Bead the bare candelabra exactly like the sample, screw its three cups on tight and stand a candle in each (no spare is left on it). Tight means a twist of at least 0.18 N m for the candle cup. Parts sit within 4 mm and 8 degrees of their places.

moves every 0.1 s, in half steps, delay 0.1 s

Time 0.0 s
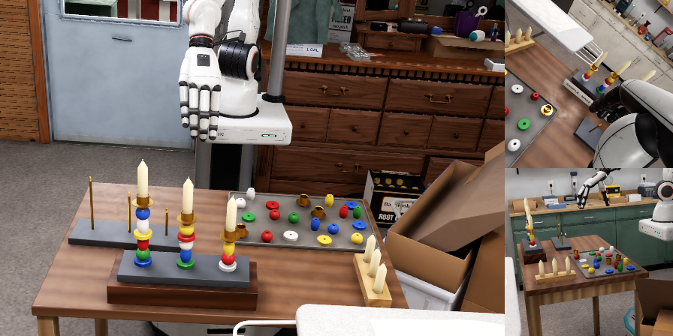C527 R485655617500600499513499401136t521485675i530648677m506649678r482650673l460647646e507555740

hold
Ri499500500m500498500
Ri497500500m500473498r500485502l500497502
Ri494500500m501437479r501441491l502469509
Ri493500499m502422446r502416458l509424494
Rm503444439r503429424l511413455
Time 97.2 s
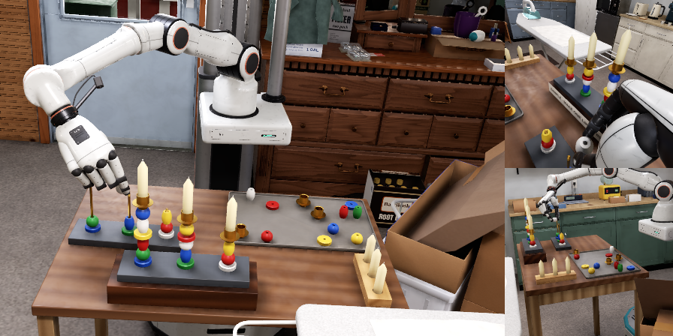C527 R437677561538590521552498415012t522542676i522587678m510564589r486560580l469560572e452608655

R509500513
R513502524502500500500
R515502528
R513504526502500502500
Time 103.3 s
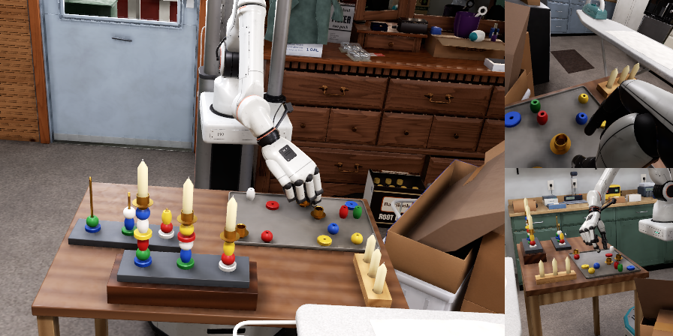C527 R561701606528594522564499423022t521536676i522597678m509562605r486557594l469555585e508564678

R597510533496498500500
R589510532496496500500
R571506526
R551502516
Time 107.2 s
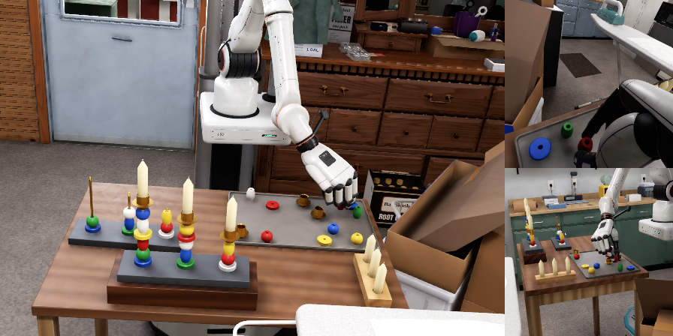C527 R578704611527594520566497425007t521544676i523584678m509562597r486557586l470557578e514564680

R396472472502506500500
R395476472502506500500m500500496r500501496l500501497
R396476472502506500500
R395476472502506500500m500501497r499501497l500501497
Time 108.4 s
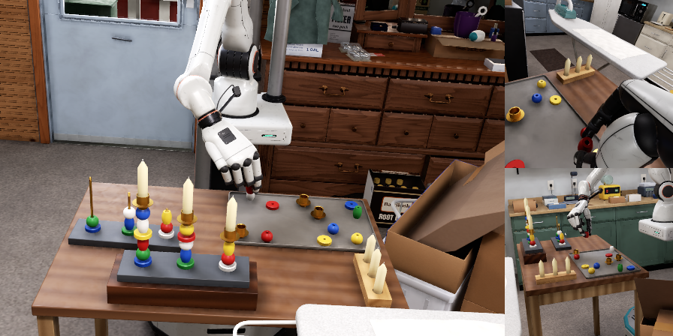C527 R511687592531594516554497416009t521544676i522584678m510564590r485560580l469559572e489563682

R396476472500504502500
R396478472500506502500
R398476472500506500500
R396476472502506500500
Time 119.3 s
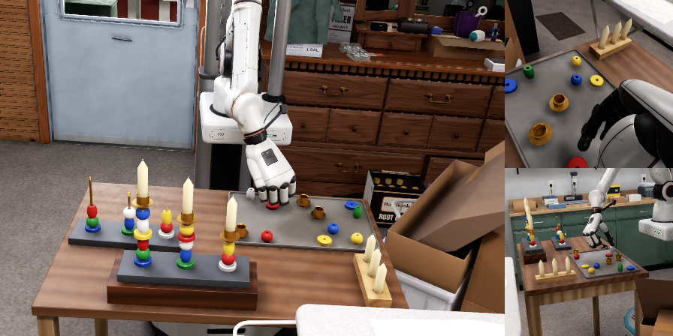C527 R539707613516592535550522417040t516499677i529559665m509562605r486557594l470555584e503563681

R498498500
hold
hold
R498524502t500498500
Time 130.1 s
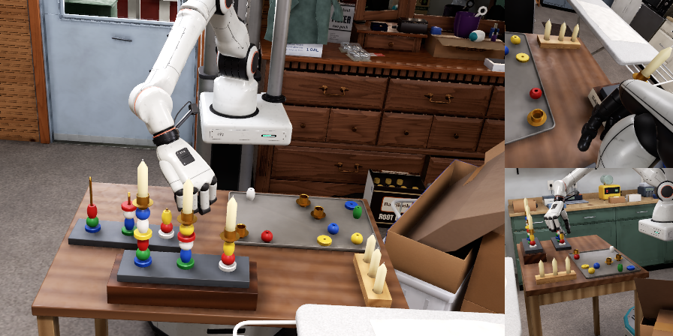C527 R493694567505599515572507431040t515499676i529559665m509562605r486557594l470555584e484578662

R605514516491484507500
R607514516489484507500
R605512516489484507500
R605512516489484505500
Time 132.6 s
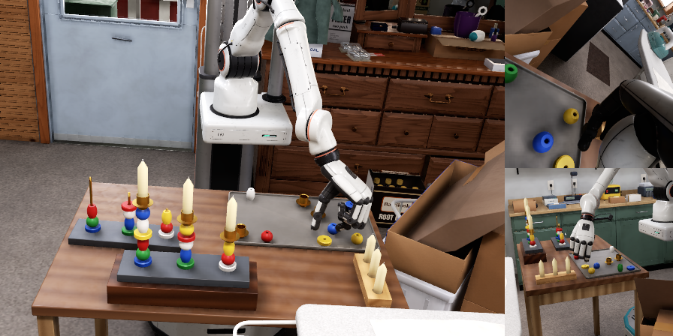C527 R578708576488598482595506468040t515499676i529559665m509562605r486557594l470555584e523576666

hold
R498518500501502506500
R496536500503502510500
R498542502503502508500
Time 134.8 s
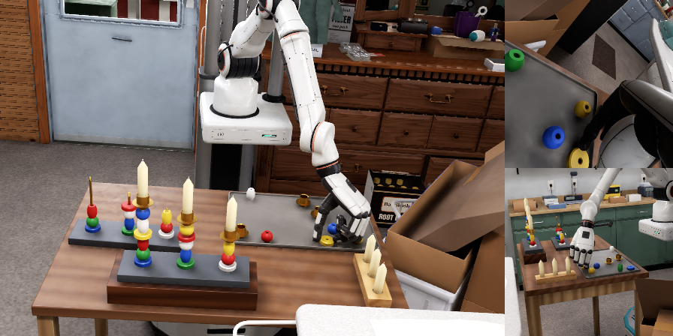C527 R577717576482597484594512467028t517512677i527561666m509562605r486557594l470555584e526581662

hold
R494474501
R484450500
R450440494
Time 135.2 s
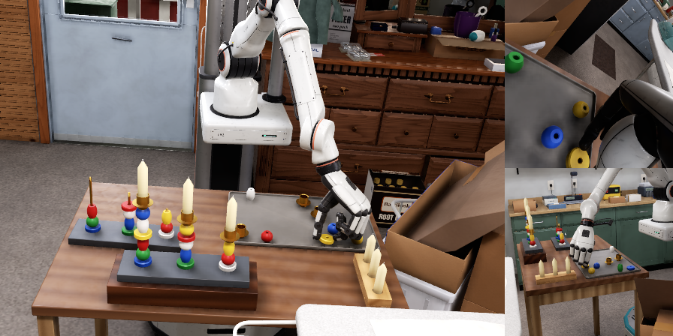C527 R575710576482597484594511467028t517513677i527562666m509562605r486557594l470555584e524578664

R416446492502502500500
R396458490
R390468490502502500500
R390474490
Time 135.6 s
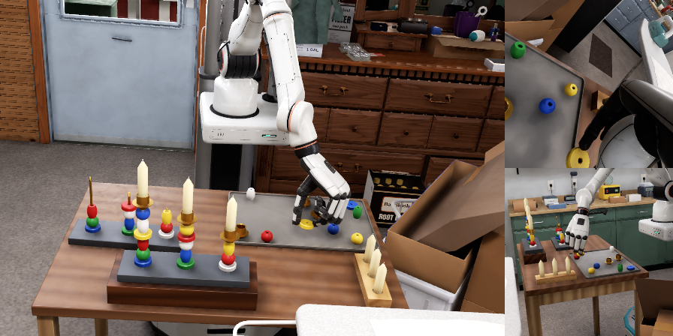C527 R556702574483597484593511466028t517513677i527562666m509562605r486557594l470555584e514572668

R388472489500502502500
R388472489502504502500
R390472490
R388474489502502502500
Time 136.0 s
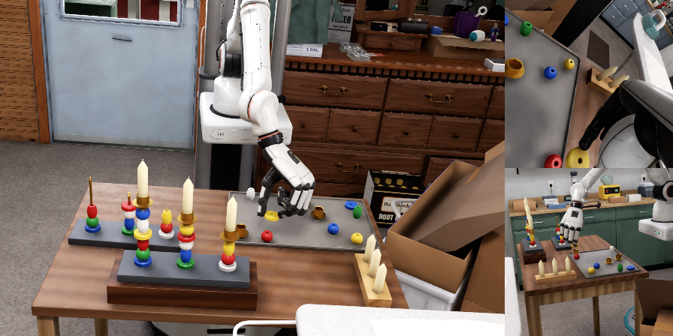C527 R532696572483597484593511464028t517513677i527562666m509562605r486557594l470555584e504569671

R388472489
R390472490502502502500
R390474492
R388474491502504502500
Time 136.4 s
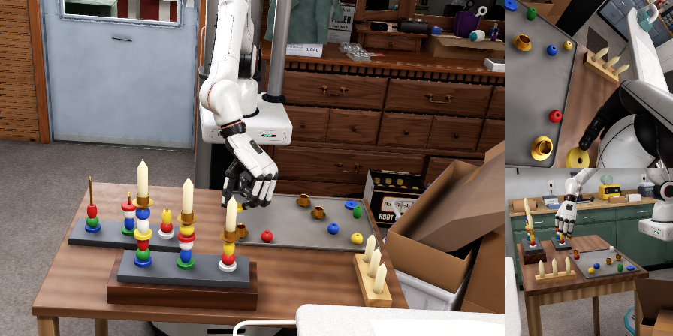C527 R508691569482597484593511464028t517513677i527562666m509562605r486557594l470555584e496568672

R390474490
R392474490
R390474490502502502500
R390472490
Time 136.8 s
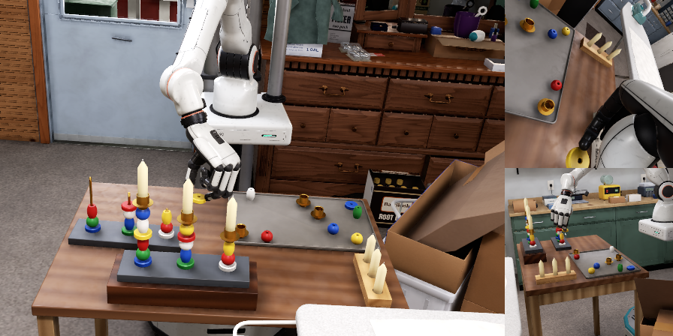C527 R485685567482597485592511462028t517513677i527562666m509562605r486557594l470555584e487569672

R390472490500504502500
R392474492
R392474492
R392474492502502502500
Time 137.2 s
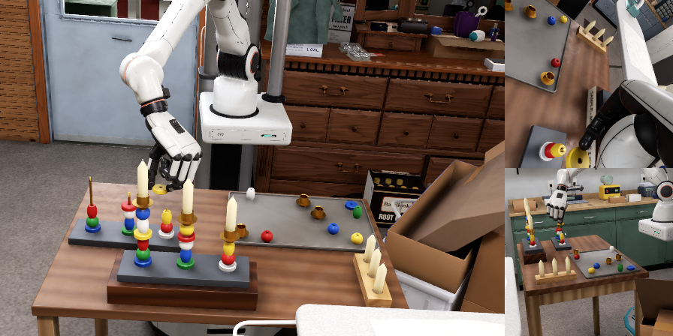C527 R461679565482597485591511461028t517513677i527562666m509562605r486557594l470555584e478573670

R394474490
R396474490502502502500
R396474492500504502500
R418478495
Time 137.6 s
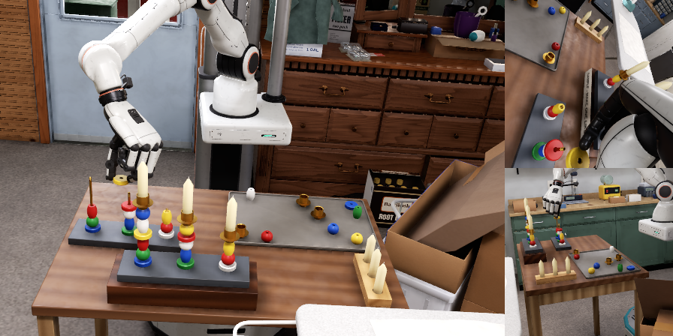C527 R437673563481597486591511459028t517513677i527562666m509562605r486557594l470555584e468581666

R444486496
R474492497
R492496501
hold
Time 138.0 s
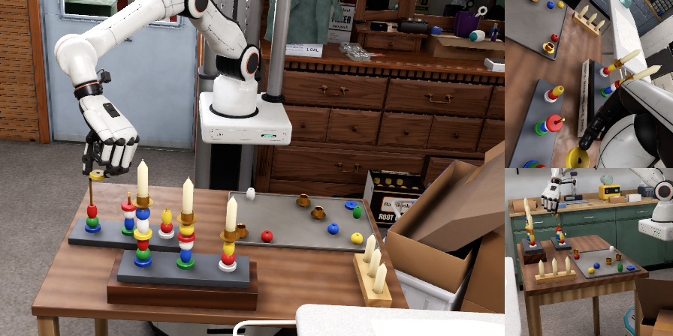C527 R429672562481597486590511459028t517513677i527562666m509562605r486557594l470555584e464584665

hold
hold
hold
R506498503
hold
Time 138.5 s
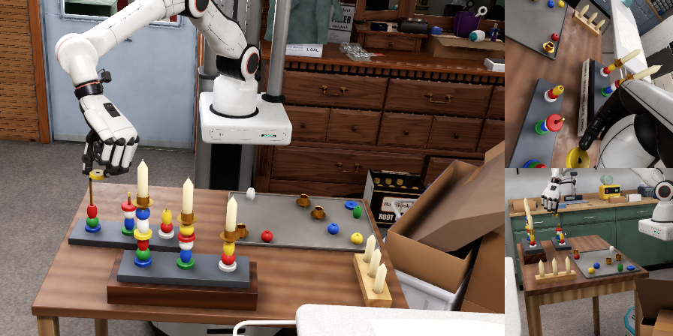C527 R430672562481597486590512459028t517513677i527562666m509562605r486557594l470555584e464584665

R506496503
hold
hold
hold
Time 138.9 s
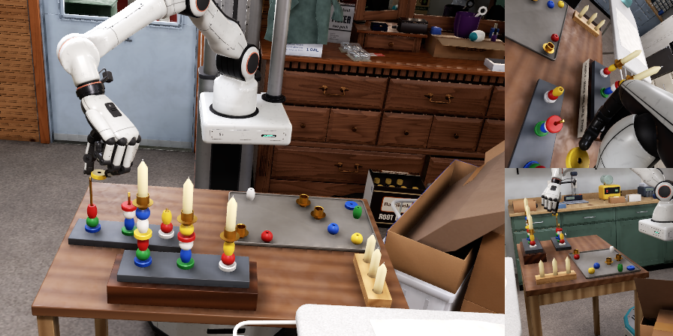C527 R430671562481597486590512459028t517513677i527562666m509562605r486557594l470555584e464584665

R485498506505500494500
R473498511507500489500
R466500514508502485500
R470500513506502487500
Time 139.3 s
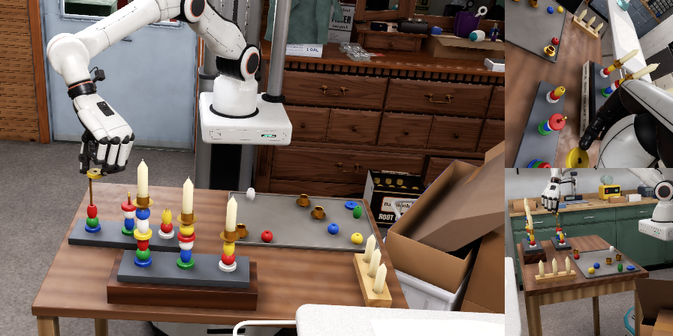C527 R426671564488599490591507459028t517513677i527562666m509562605r486557594l470555584e459590663

R483504510505500493500
R495508506
R502508502500500500500
R504508502
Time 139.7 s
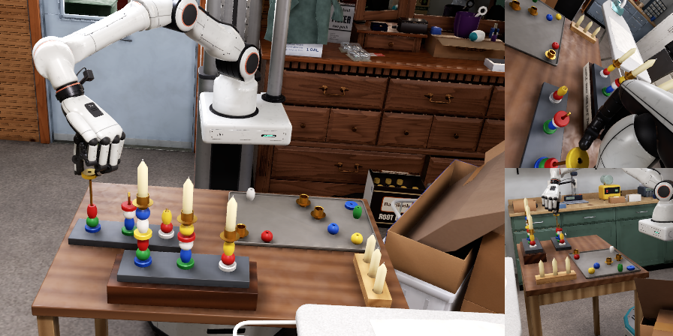C527 R423673565491599491591505459028t517513677i527562666m509562605r486557594l470555584e457594661

R502508502
R502508502
hold
hold
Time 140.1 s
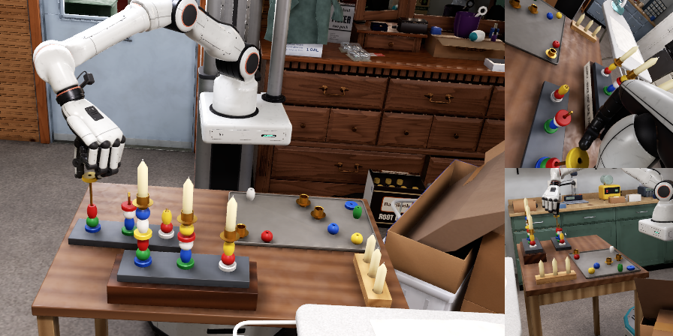C527 R424675565491599491591505459028t517513677i527562666m509562605r486557594l470555584e456594661

hold
R502520502
R502544502
R502560502
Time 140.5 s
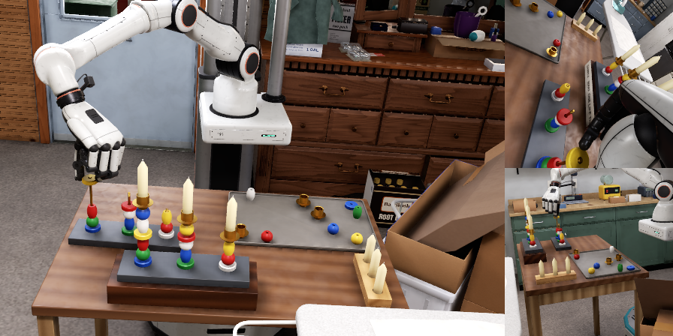C527 R423682565491599492591505459028t517513677i527562667m509562605r486557594l470555584e456595661

R502562502
R502554502
R502542502
R504520502
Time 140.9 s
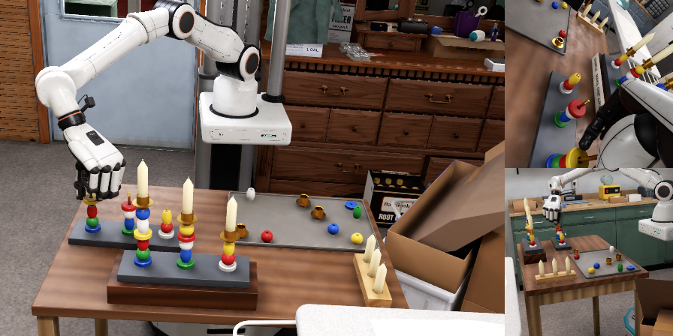C527 R424693565491599492591505459028t517513677i527562666m509562605r486557594l470555584e455599659

R502504502
R502498502
hold
hold
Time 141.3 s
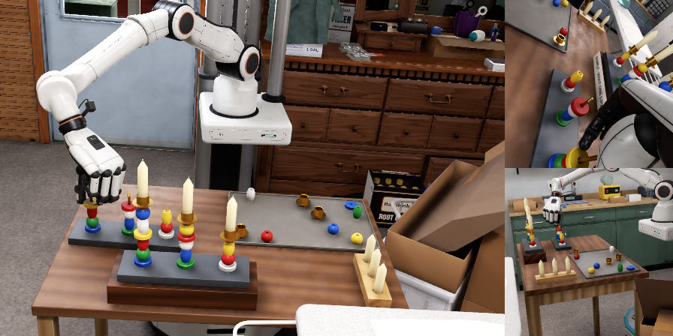C527 R424693565491599491591505459028t517513677i527562666m509562605r486557594l470555584e455599659

hold
Rt499493500i501496498
Rt498488499i501495497
Rt497488499
Rt498489499i501496497
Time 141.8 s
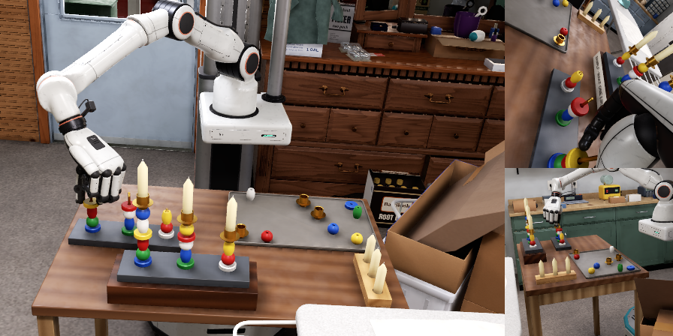C527 R424693565491599491591505459035t516505677i527560665m509562605r486557594l470555584e455599659

Rt499492499i501496497
hold
Rt499494499
Rt499497500
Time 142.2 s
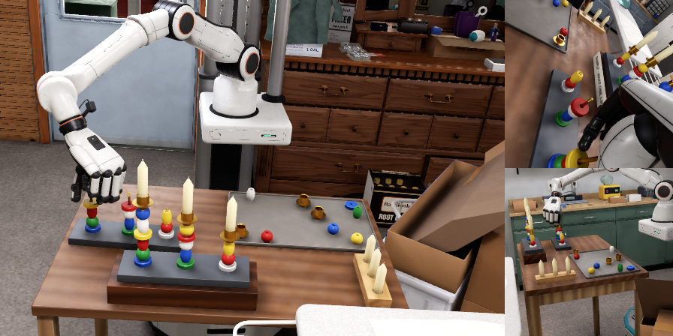C527 R424693564491599491591505459044t515495676i528559665m509562605r486557594l470555584e455599659

hold
Ri500497498
Rt500499500
hold
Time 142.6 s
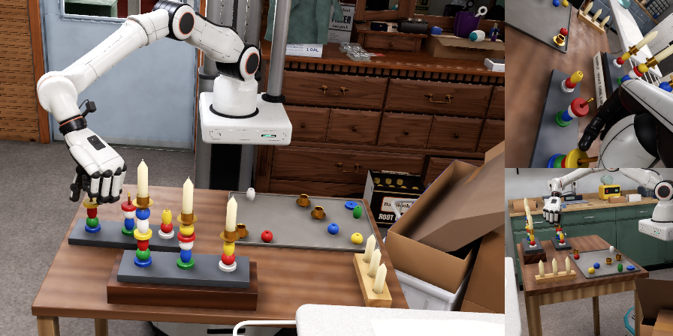C527 R424693564491599491591505459047t514492676i527560665m509562605r486557594l470555584e455599659

Rt507504501i494530513
R502498502t507511501i494531513
R504492500t506514501
R504472502t502512500
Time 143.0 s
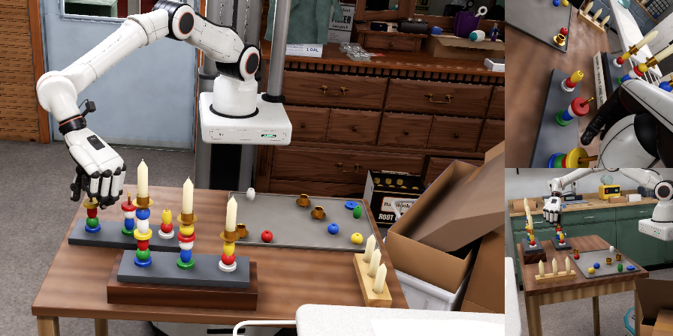C527 R424693565491599491591505459052t521502677i522588677m509562606r486557594l470555584e455599659

R505452509t501511500
R529450525502496498500t500512500
R560458543506494497500t500515500
R578478553509494495500t500515500
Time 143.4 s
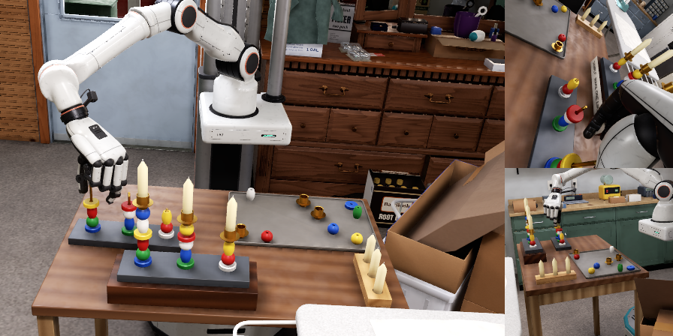C527 R428685568492599492592504461040t521514677i522590678m509562606r486557594l470555584e459589663

R584494558509494495500t500515500
R586504558511492493500t500514500i500503501m499500500
R584506558511492493500t500503500i501504500
R586510560511492493500t500506500i500507500
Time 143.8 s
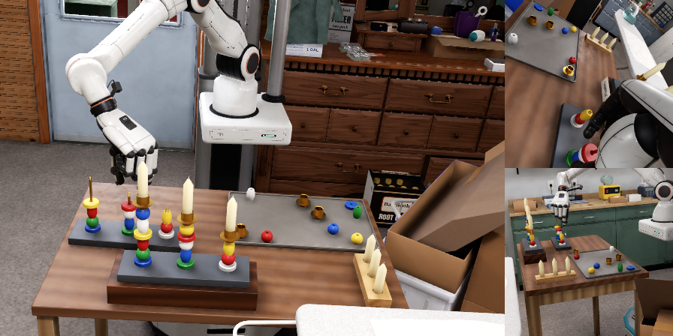C527 R449684582496600498594503466022t521533677i522590678m508562606r486557594l470555584e468578669

R586512560509492493500i500506500
R586514558509492493500
R586516558511494493500
R586518560511494493500
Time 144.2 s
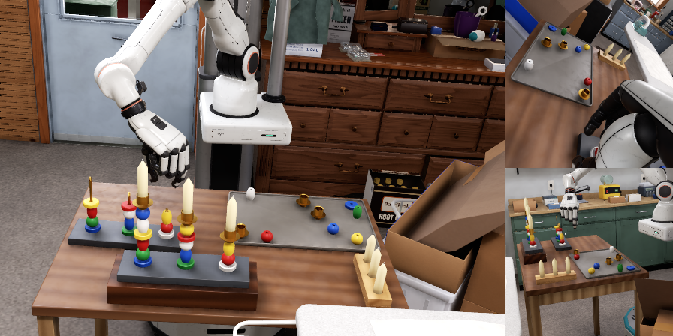C527 R468688595500600505596502471021t521536677i523596678m508562606r486557594l470555584e475571674

R584518560511492495500
R584520558509492495500
R582522558509494495500
R582522558511494493500
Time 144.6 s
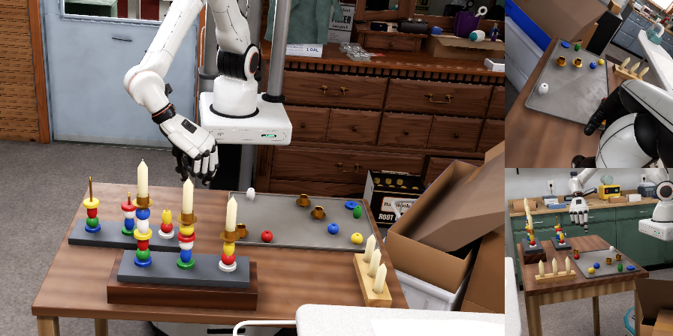C527 R484692606501599510597501476021t521536677i523596678m508562606r486557594l470555584e482567678

R582522556511494493500
R580526555509494495500
R582526558509494495500
R580526557509494495500
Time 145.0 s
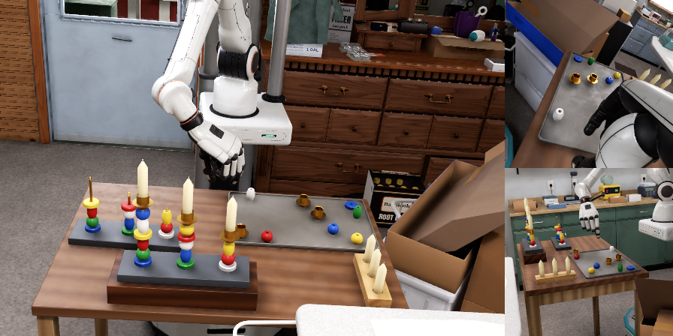C527 R504698620504598518598500481021t521536677i523596678m508562606r486557594l470555584e488565679

R576526553509494495500
R560522541507494495500
R543514531
R520506516
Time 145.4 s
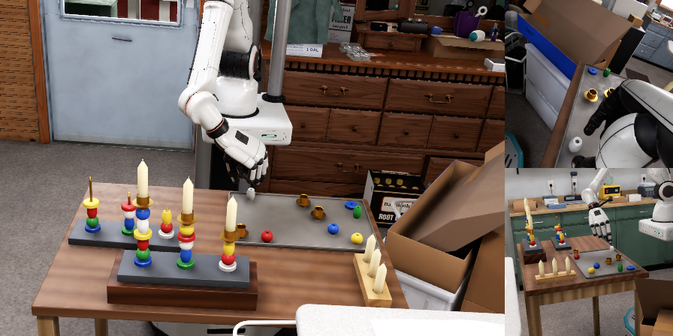C527 R518704629505597523599498485021t521536677i523596678m508562606r486557594l470555584e493564678

R505500507500500498500
hold
hold
hold
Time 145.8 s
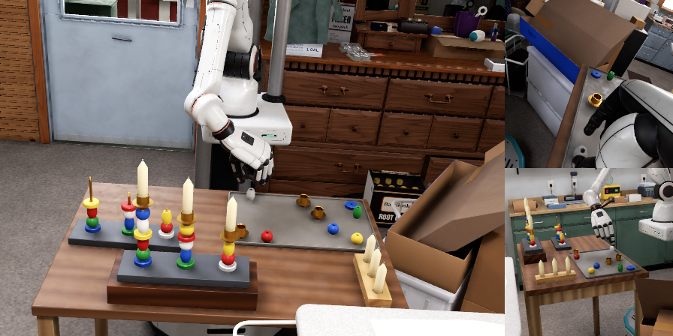C527 R519704630506597524599498486021t521536677i523596678m508562606r486557594l470555584e493564678

Rm499500500
R498500500
hold
hold
Ri500501500
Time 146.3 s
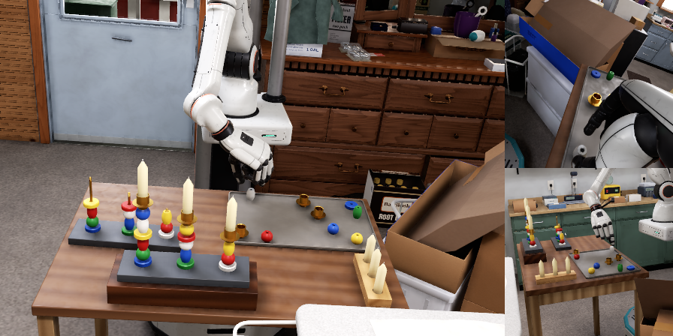C527 R518704630506597524599498485021t521536677i523596678m507562606r486557594l470555584e493565678

Rm499500500
hold
R500510500
R500532498i501500500
R502544498
R502542498
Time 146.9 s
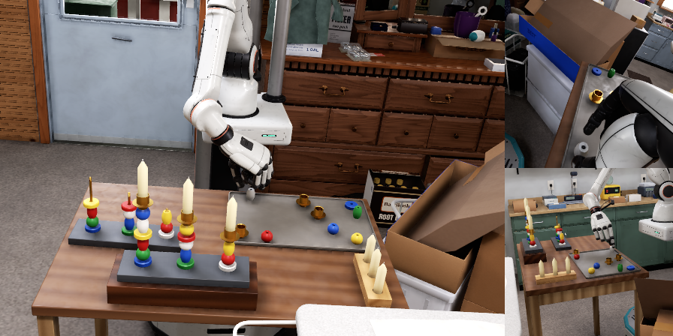C527 R519711629506597524599498485021t521536677i525596678m507562606r486557594l470555584e492567673

R500528500i501500500m499500500
R498512502
hold
R500498502
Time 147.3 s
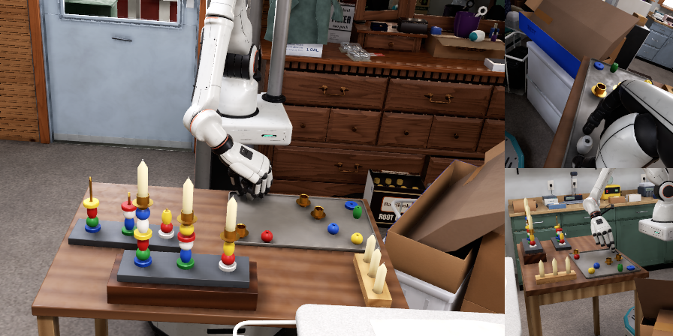C527 R519714629506597524599498485021t521536677i526596678m506562606r486557594l470555584e491569671

hold
Rt500506500i499498500
hold
hold
Rt500505500i499498500
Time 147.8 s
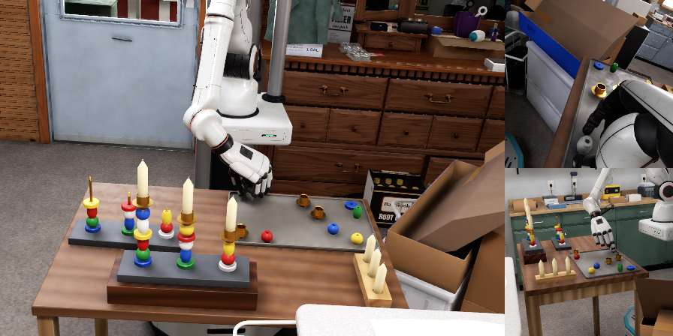C527 R519714629506597524599498485016t522541677i525595678m506562606r486557594l470555584e491569671

Rt500504500
Rt500504500i500497500m499500500
Rt499504500
Rt499504500i500497500
